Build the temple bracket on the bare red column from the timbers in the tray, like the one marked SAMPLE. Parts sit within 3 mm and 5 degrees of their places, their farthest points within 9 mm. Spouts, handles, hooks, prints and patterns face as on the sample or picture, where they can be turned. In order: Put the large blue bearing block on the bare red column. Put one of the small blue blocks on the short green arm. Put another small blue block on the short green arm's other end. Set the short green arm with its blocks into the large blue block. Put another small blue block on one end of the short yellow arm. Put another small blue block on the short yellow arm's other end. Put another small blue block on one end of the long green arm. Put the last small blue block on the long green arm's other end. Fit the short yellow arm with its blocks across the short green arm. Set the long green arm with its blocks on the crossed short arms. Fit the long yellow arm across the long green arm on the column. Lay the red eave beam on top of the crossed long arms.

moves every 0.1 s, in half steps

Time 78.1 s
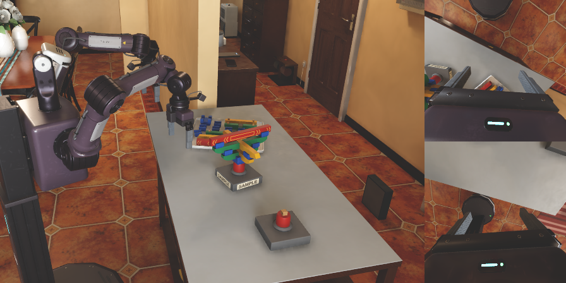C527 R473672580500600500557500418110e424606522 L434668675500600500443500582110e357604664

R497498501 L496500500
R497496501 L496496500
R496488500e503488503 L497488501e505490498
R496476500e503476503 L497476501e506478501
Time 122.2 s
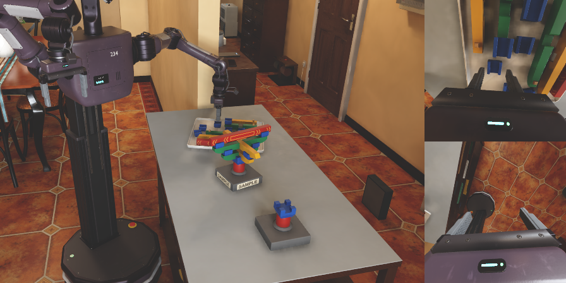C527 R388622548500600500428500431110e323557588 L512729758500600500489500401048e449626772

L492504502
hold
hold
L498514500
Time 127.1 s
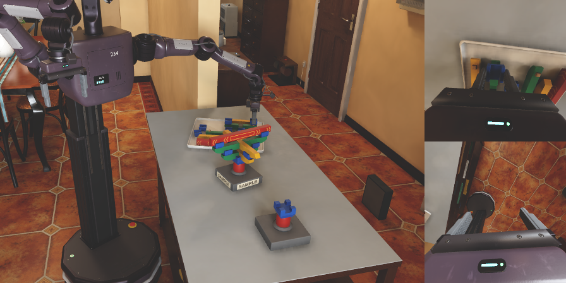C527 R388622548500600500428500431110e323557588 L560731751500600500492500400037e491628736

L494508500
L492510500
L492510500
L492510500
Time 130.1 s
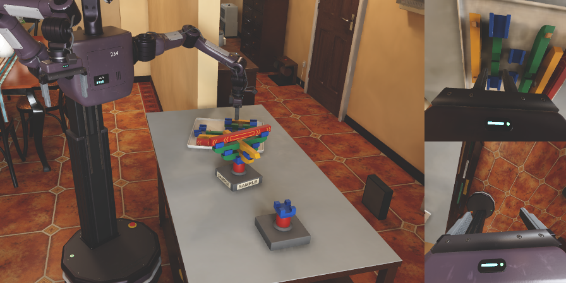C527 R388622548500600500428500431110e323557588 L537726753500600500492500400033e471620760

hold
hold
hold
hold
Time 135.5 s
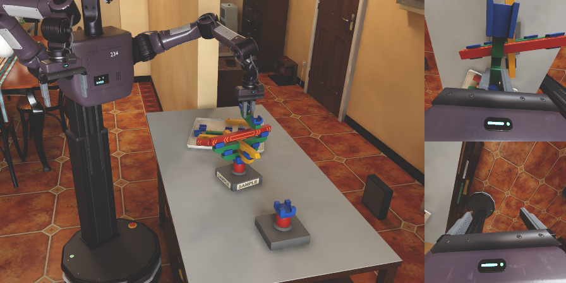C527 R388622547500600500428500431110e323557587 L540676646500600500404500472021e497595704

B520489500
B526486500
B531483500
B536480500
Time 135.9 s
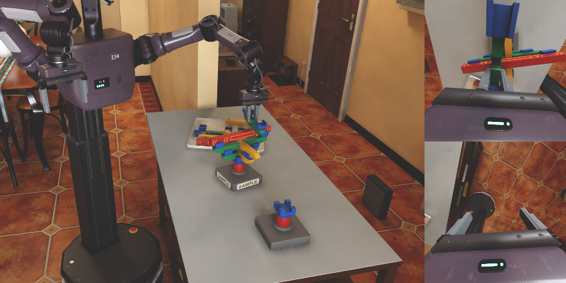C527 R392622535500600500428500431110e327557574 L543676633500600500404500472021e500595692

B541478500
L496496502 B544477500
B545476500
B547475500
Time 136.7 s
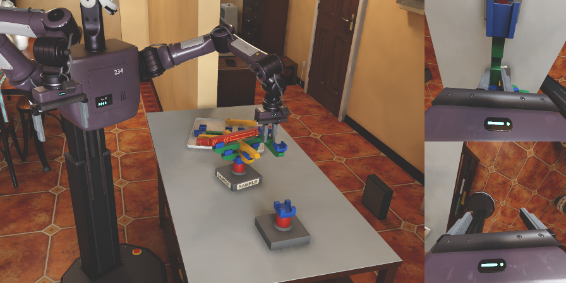C527 R404623490500600500428500431110e338557530 L555676589500600500404500472021e512595648

B541479500
B536481500
B531483500
B525486500
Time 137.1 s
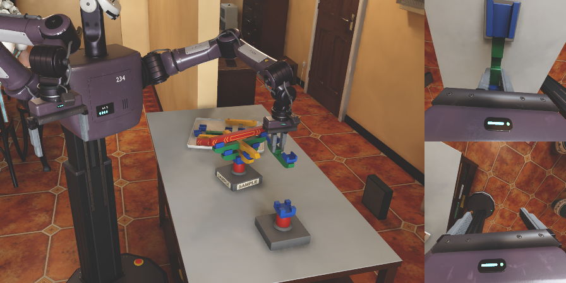C527 R409623472500600500428500431110e343557513 L560676571500600500404500472021e517595631

B520490500
B513493500
B507496500
hold
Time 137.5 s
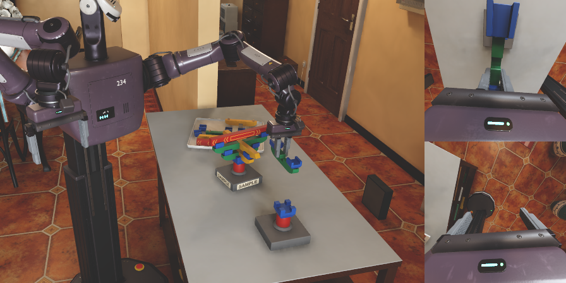C527 R410622465500600500428500431110e345557506 L562676564500600500404500472021e519595624

hold
hold
hold
hold
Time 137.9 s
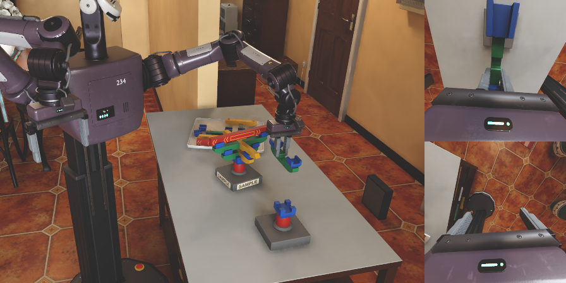C527 R410622466500600500428500431110e345557506 L562676565500600500404500472021e519595624

hold
hold
hold
hold
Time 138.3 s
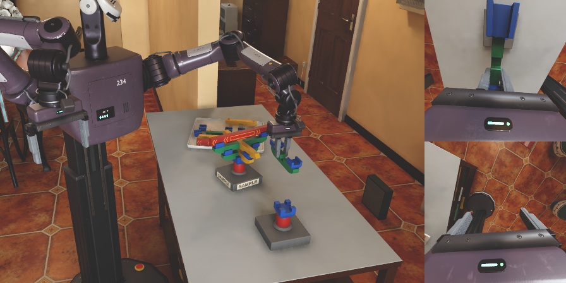C527 R410622466500600500428500431110e345557506 L562676564500600500404500472021e519595623

L496500500
L498510494
L501524486
L501544474
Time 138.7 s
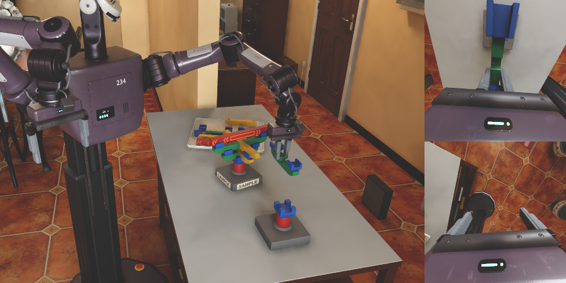C527 R410622466500600500428500431110e345557505 L562679563500600500404500471021e519596622

L500562462
L502572456
L502576454
L500568460498502498500
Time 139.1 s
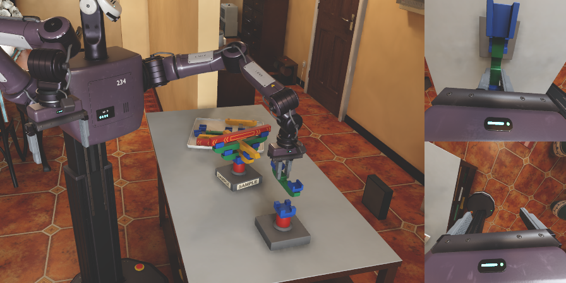C527 R411622466500600500428500431110e345557505 L563695553499600500404500471021e521603611

L500554468
L501536480
L499524488
L498514492
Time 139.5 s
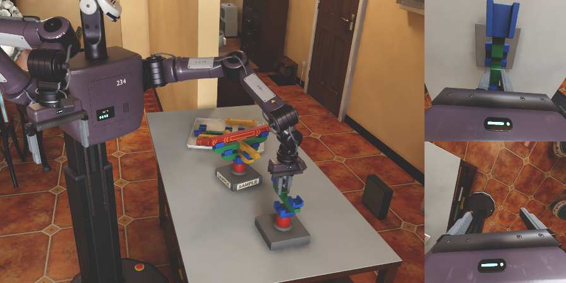C527 R410622466500600500428500431110e345557506 L564705547500600500404500472021e521609604

L498508496
L498502498
hold
L498498502
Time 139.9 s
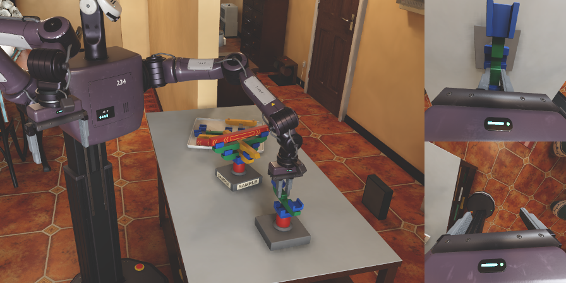C527 R410622466500600500428500431110e345557506 L564706547500600500404500472021e521610603

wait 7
L498498504
L498500506500502502500
L498502504
L496506502
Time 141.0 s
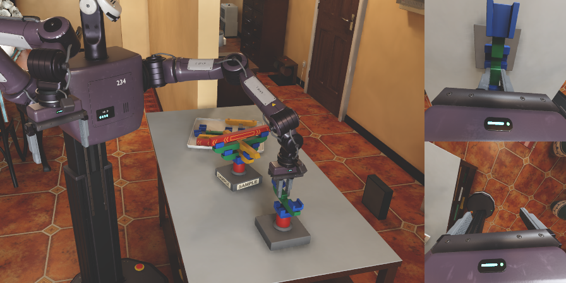C527 R410622466500600500428500431110e345557506 L564707547499600500404499473021e521610603

L496508502
L496508502
L498508502
L498508502
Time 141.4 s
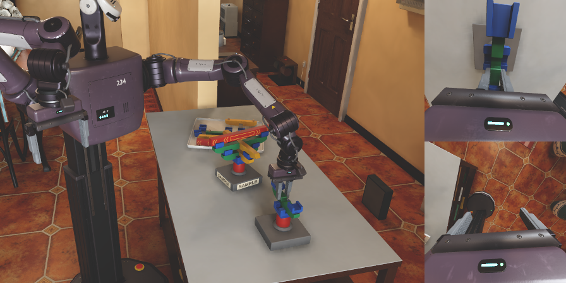C527 R410622466500600500428500431110e345557506 L564709547499600500404499473021e521611602

L498506502
L498506502
L496508502502500500500
L496508502
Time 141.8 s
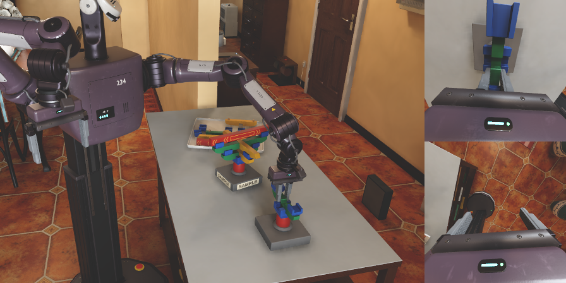C527 R410622466500600500428500431110e345557506 L564711547499600500404499473021e521612602

L496508502502500500500
hold
hold
L498504504502500502512
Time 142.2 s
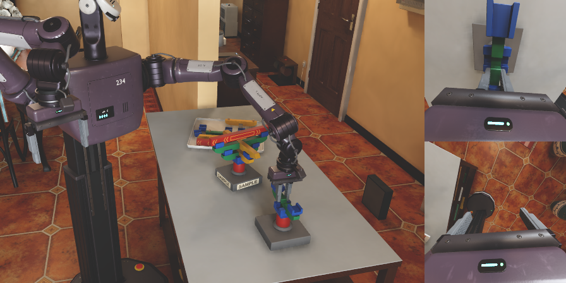C527 R410622466500600500428500431110e345557505 L564711547500600500404500473021e521613601

L498500504500500500500
hold
L498498504
hold
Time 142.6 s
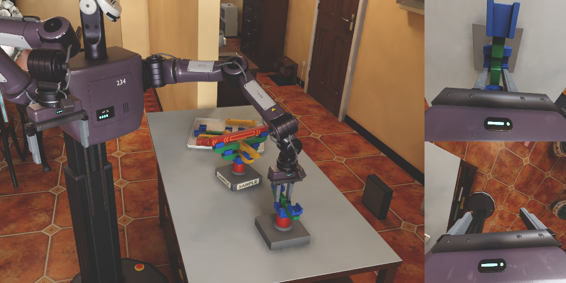C527 R410622466500600500428500431110e345557506 L564711547500600500404500473033e521612602

hold
L496498502
hold
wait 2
L498476504500498500500
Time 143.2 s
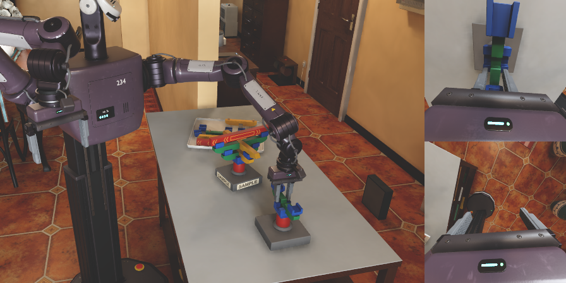C527 R410622466500600500428500431110e345557506 L564711547500600500404500473033e521612602

L498452508500494500516
L495432516500484500500
L495422524500472500500
L495428528500466500500
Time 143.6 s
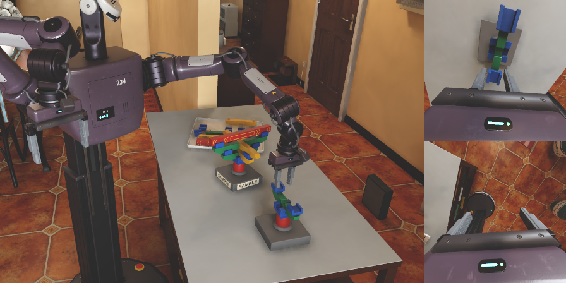C527 R410622466500600500428500431110e345557506 L564695551500600500409500458045e521606608

L494442532500464500500
L494454532500464500500
L494462532500464500500
L495468530500464500500e497482520
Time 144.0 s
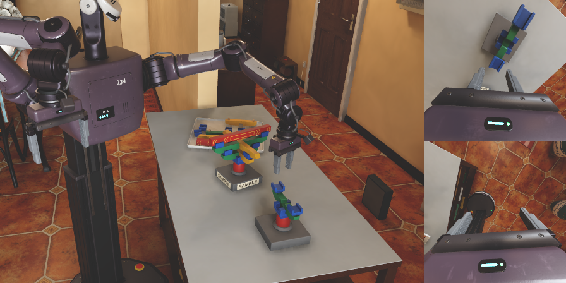C527 R410622466500600500428500431110e345557506 L563686558500600500424500435049e521602617

L494470532500464502500e495480518
L495474530500466500500
L495478528500468500500
L495484522500476500500
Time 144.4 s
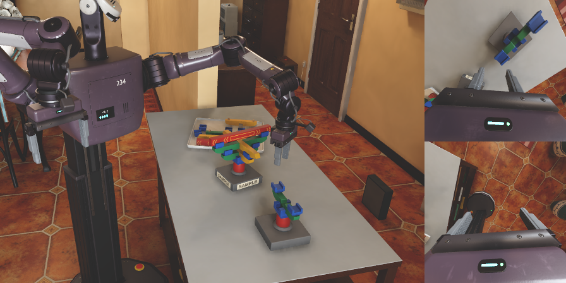C527 R410622466500600500428500431110e345557506 L563681564500600499443499418049e520600623

L495490514500484500500e498490502
L496494508502490500500e498492494
Le500498490
L498498500500500500500
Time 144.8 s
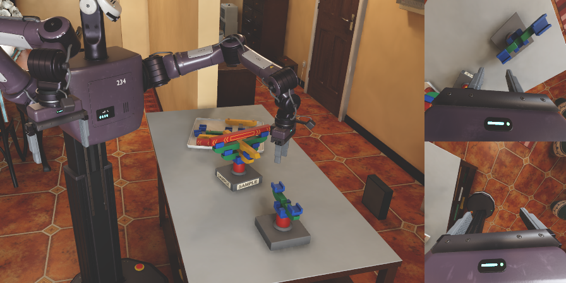C527 R410622466500600500428500431110e345557505 L562680565500600500448500414049e520598624

hold
hold
B496502500
B488507500
B479512499
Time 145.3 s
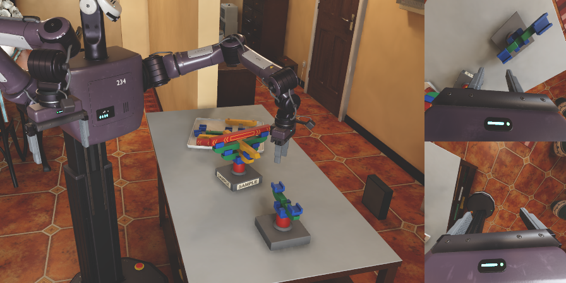C527 R410623467500600501428500431110e344557508 L562680566500600500448500415049e519598627

B471516499
B463520499
B457524499
B452527499
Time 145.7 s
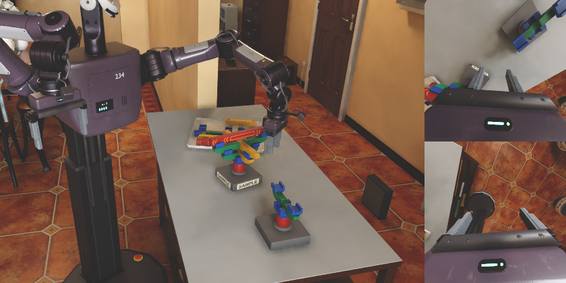C527 R404622485500600500427500431110e339557526 L557680584500600500448500415049e515598645

B448529499
B445531499
L498500502 B443532499
B442532499
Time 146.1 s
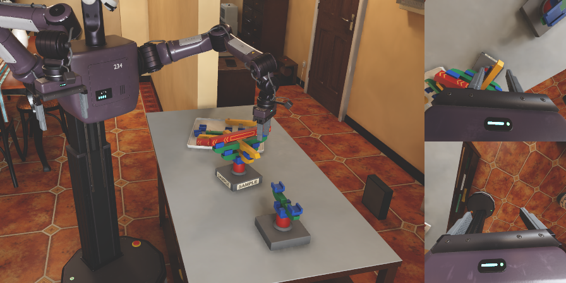C527 R398622512500600500427500431110e333557553 L550680610500600500448500415049e508598671

B442532498
B443532498
B447530499
B451527499
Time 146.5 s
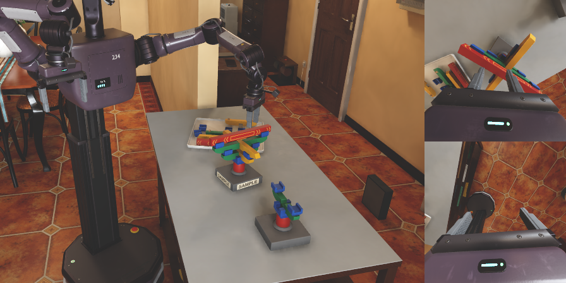C527 R390622541500600500427500432110e325557581 L543680638500600500447500415049e501598698

B456525499
B462522499
B468518499
B476513500
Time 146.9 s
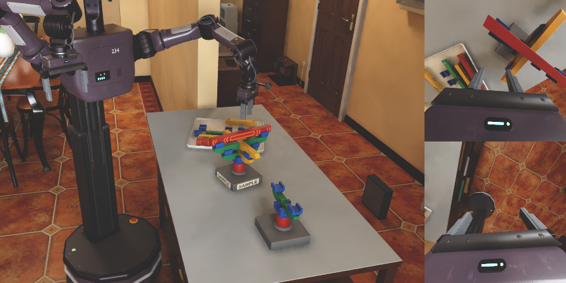C527 R385622561500600500427500432110e321557600 L538680657500600500447499415049e497598716

B484508500
B493504500
hold
hold
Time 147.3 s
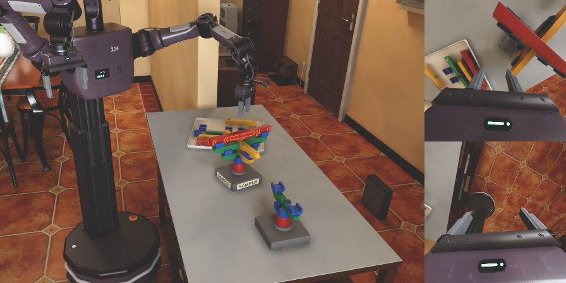C527 R384622565500600500427500432110e320557605 L537680662500600500447500415049e495598721

hold
hold
hold
hold
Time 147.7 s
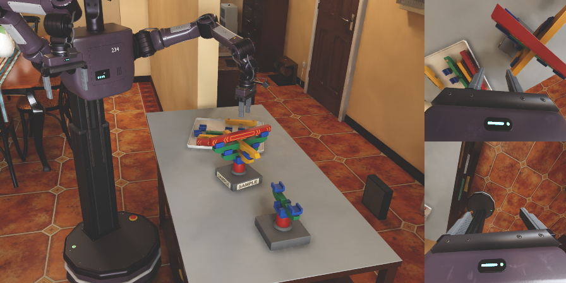C527 R384622565500600500427500432110e319557605 L537680662500600500447500415049e496598722

hold
hold
L499512518500496500500
L501524542500494500500
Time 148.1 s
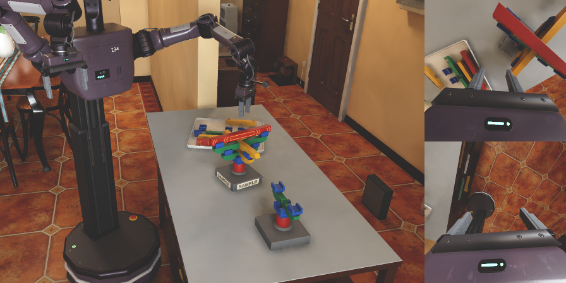C527 R384622564500600500427500432110e319557605 L537681663500600500448500415049e496599723

L502538568500490500500
L503550584500486500500
L503556592500486500500
L505558592500486500500
